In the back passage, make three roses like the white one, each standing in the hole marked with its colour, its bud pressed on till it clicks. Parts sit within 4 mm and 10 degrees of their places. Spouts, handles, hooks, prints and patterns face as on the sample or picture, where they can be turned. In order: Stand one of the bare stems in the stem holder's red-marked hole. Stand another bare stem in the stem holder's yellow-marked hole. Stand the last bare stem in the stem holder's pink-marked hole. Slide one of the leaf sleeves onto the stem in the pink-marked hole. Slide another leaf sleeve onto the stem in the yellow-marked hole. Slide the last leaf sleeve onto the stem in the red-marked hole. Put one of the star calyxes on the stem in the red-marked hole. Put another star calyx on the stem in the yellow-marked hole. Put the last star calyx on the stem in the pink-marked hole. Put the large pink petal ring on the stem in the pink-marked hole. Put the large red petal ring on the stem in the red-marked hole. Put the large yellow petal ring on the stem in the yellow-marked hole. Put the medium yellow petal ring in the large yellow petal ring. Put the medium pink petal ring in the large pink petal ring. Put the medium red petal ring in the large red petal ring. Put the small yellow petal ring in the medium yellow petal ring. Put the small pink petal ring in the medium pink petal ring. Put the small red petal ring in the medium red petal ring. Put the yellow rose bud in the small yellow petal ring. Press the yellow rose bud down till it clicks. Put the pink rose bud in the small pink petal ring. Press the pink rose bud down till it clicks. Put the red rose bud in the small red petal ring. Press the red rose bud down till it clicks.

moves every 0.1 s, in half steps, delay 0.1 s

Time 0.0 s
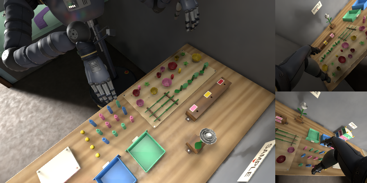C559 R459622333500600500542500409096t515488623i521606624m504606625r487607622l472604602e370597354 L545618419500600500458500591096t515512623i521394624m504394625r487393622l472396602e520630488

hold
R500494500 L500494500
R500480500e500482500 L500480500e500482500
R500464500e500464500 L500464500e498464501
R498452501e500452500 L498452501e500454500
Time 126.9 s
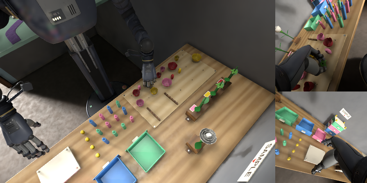C559 R396632285500600500554500416096t515488623i521606624m504606625r487607622l472604602e304567318 L496681373499600500496500600017t514476625i524444626m507445627r490460566l479461560e472629472

Lm499502499
Lt501491499i499501499m499504498l500500499
Lt501486498i498502498m499506497r500499498l500500498
L501498502t501483497i498504497m499508496r500500497l501500497
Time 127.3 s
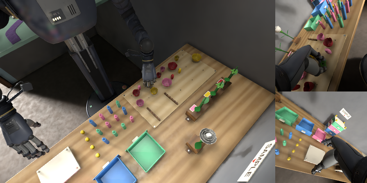C559 R396632285500600500554500416096t515488623i521606624m504606625r487607622l472604602e304567318 L496681373499600500496500600015t515476625i524446627m506445627r490460566l479461559e472629472

L501484502r500500497
L502464499r500500497l501499497
L508438494500498500500t501486496i498506497m500508496r500500497e510502493
L520418486500496500500e520506480
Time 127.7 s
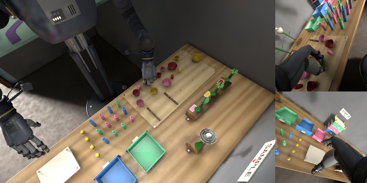C559 R396632285500600500554500416096t515488623i521606624m504606625r487607622l472604602e304567318 L496675373499600500496500600014t515474625i524445626m506445626r490460562l479460556e473629472

L542416472500492500500r500500497l500500498
L563426460500488500500
L576436450501486502500
L582444448500484500500t500486497r500499498l500499498
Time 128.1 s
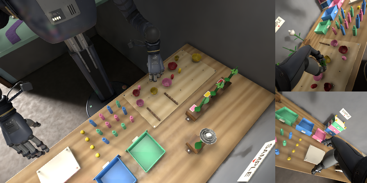C559 R396632285500600500554500416096t515488623i521606624m504606625r487607622l472604602e304567318 L509657365499600500488500599014t515474625i524445626m506446626r490460559l479460554e484631461

L583446447500484500500
L582446448500484500500
L583444447500482500500t499486497r499499499l500499499e552490417
L583446447500482500500e551484418
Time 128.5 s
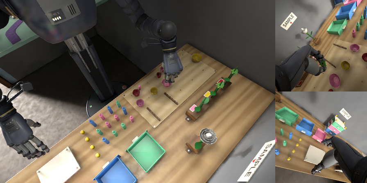C559 R396631285500600500554500416096t515488623i521606624m504606625r487607622l472604602e304567318 L527645354499600500475500597014t515475625i523445626m506446626r490459557l479459552e497630444

L583446447499484498500e552478421
L582448448501484497500i499505498r500499499e551472424
L578452449500486500500
L573458452500488500500
